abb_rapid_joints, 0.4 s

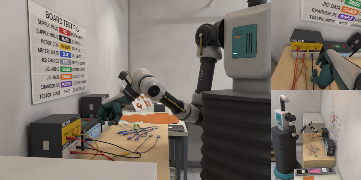R joints 2 3 119 -24 -87 70, 439 -311 997, 38 15 -91, 38 -93 0, 7, tips 17 32 106, 18 63 108, 7 44 74, -10 40 66, -21 39 60. Torso joints 449. Base. Camera 823 428 1198, -57 -82 -8, -82 57 -1
MoveAbsJ [2.3,2.7,119.4,-23.8,-86.8,70.5], vmax, fine, tool0;
g_MoveTo 6.6;
Set_thumb [17.4,31.7,106.3];
Set_index [17.7,62.6,108.0];
Set_middle [6.6,43.8,74.4];
Set_ring [-9.8,40.0,66.0];
Set_little [-21.5,39.0,59.7];
Set_torso [449.2];
Set_base [0.0,0.0,0.0];

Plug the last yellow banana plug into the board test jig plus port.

MoveAbsJ [-3.3,14.0,124.3,-4.0,-84.9,52.2], vmax, fine, tool0;
g_MoveTo 6.5;
Set_thumb [17.6,31.7,106.3];
Set_index [17.9,61.7,107.7];
Set_middle [6.6,44.0,74.5];
Set_ring [-9.9,40.1,65.9];
Set_little [-20.9,38.9,58.9];
Set_base [0.0,0.1,0.0];
